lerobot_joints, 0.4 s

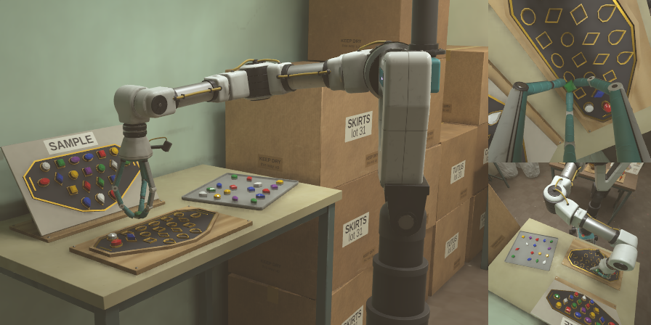R joints 83 30 -89 86 83 -86 -33, 654 -135 61, -1 0 -100, 2 100 0, 19, tips 0 -16 199, 13 7 199, -15 8 200. Torso joints 386. Base. Camera 156 1377 569, 14 -96 -23, -99 -15 0
{"j1.pos": 82.8, "j2.pos": 30.4, "j3.pos": -89.3, "j4.pos": 85.9, "j5.pos": 83.0, "j6.pos": -86.1, "j7.pos": -33.0, "grip.pos": 11, "thumb_x.pos": 0.0, "thumb_y.pos": -15.6, "thumb_z.pos": 199.4, "index_x.pos": 13.3, "index_y.pos": 7.5, "index_z.pos": 199.0, "middle_x.pos": -14.7, "middle_y.pos": 8.4, "middle_z.pos": 199.7, "t1.pos": 386.2, "forward.pos": 0.0, "left.pos": 0.0, "turn_left.pos": 0.0}

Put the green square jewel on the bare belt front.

{"j1.pos": 81.2, "j2.pos": 23.7, "j3.pos": -89.6, "j4.pos": 78.1, "j5.pos": 81.6, "j6.pos": -84.4, "j7.pos": -36.3, "grip.pos": 2, "thumb_x.pos": 0.0, "thumb_y.pos": -11.3, "thumb_z.pos": 197.8, "index_x.pos": 8.8, "index_y.pos": 4.9, "index_z.pos": 197.3, "middle_x.pos": -8.8, "middle_y.pos": 3.2, "middle_z.pos": 196.9, "t1.pos": 386.2, "forward.pos": 0.1, "left.pos": -0.1, "turn_left.pos": 0.0}
